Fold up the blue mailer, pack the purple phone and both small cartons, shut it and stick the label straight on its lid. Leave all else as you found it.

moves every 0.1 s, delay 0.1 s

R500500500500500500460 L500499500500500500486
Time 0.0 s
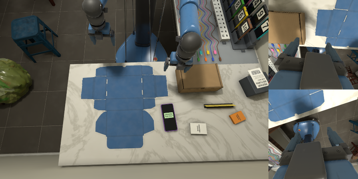C572 R457671369500600500400500508094e462635446 L551676331500600500400500508094e565628410

R513502507500498500460 L497484500498500500500
R534504516500495500460 L492460501494500501500
R547505523500493500460 L495461502494500501500
R550505526500492500460 L504482501497500501500
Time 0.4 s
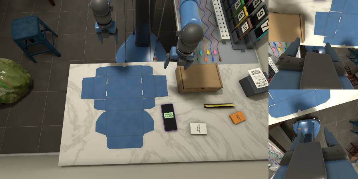C572 R467672373500600500400500503066e463635449 L549665331499600494400500508082e564629410

R550506526500493499460 L508498500
R549508524500495499464
R540512520500497499500
R528516514500498499500
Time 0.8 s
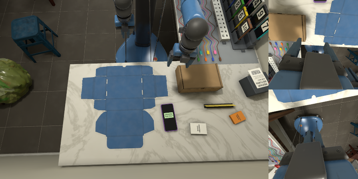C572 R490676385499600500400499494007e460635458 L552664331499600493400499508080e565629411

R516513508
R506506504
hold
hold
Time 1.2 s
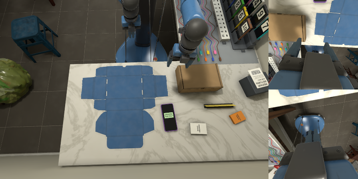C572 R494680388500600500400500493007e459635458 L551664331499600493400499508080e565629411

hold
B502499499
B507495496
B515490491
B522486488
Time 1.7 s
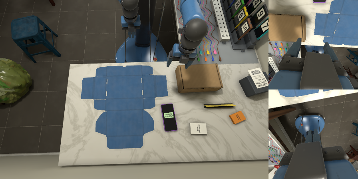C572 R493679387500600500400500494007e458635458 L550663331498600493400499509080e564629409

B528483485
B531480482
B533478481
B533478481
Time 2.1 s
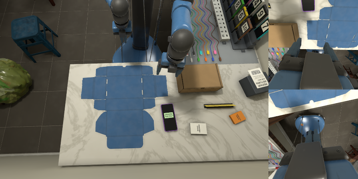C572 R481680377500600500400500498007e450635450 L535664318498600493401499513080e553629397

B531479482
B528482483
B524485486
B519488489
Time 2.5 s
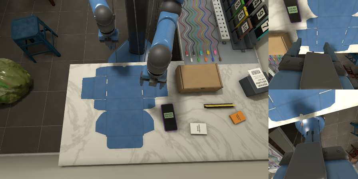C572 R465680366500600500400500504007e438635440 L516664304498600493402499519080e538629382

B512492493
hold
hold
L503498503
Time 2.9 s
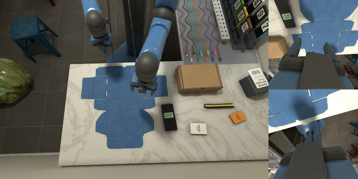C572 R458680361501600500400501506007e434635437 L508664298498600494402499521080e532629376

hold
hold
hold
hold
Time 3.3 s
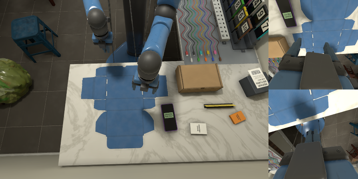C572 R459679363500600500400500506007e434635437 L509663299498600493402499521080e532629376

R500504500e500504500 L500504500e500504500
R501511501e500512500 L501511501e500512500
R501519501e500519500 L501519502e500519500
R500524501e500521501 L500524501e500522501
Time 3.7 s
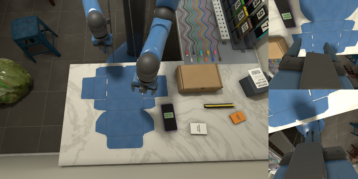C572 R459682362500600500400500506007e434637437 L508666299498600493402499521080e532631376

R500525500e500521501 L500525499e500521501
R499523500e500520500 L500523499e500520500
R499520500e500520500 L500520500e500520500
R500519500e500520500 L500519501e500520500
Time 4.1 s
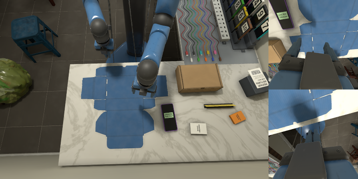C572 R459693362500600500400500506007e434646437 L509677299498600493402499521080e532641376

R501519500e500520500 L500519501e500520500
R501516500e500520499 L500516501e500520499
R500508500e500516499 L500509500e499515498
hold
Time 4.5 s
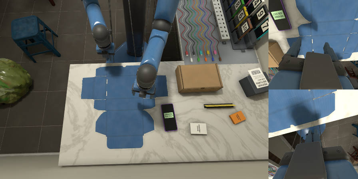C572 R459701362500600500400500506007e434655437 L509685299498600493402499521080e532650376

R500500500
hold
hold
R500502500 L504501500500499499500
